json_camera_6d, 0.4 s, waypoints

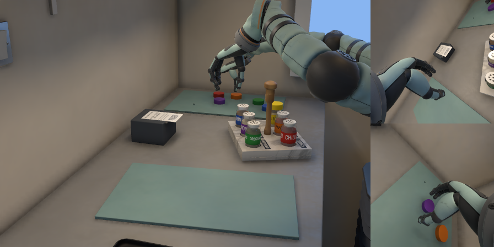R 158 -135 1665, 1 94 34, -91 -13 39, 58, tips 12 4 104, 20 75 105, 5 74 105. L 110 -105 1124, -1 94 35, 85 19 -49, 47, tips 13 -10 104, 20 -69 105, 6 -69 106. Base. Camera 530, -1 -94 -35
{"right": {"position": [0.158, -0.135, 1.665], "rotation": [-0.414, 0.317, -0.853, -0.910, -0.130, 0.394], "gripper": 0.058, "thumb": [0.012, 0.004, 0.104], "index": [0.020, 0.075, 0.105], "middle": [0.005, 0.074, 0.105]}, "left": {"position": [0.110, -0.105, 1.124], "rotation": [0.530, -0.298, 0.794, 0.848, 0.192, -0.494], "gripper": 0.047, "thumb": [0.013, -0.010, 0.104], "index": [0.020, -0.069, 0.105], "middle": [0.006, -0.069, 0.106]}, "base": [0.000, 0.000, 0.000]}

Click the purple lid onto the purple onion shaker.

{"right": {"position": [0.134, -0.126, 1.715], "rotation": [-0.422, 0.314, -0.851, -0.906, -0.139, 0.399], "gripper": 0.058, "thumb": [0.012, 0.004, 0.104], "index": [0.020, 0.075, 0.105], "middle": [0.005, 0.074, 0.105]}, "left": {"position": [0.110, -0.105, 1.124], "rotation": [0.530, -0.298, 0.794, 0.848, 0.191, -0.495], "gripper": 0.047, "thumb": [0.013, -0.010, 0.104], "index": [0.020, -0.068, 0.105], "middle": [0.006, -0.070, 0.106]}, "base": [0.000, 0.000, 0.000]}
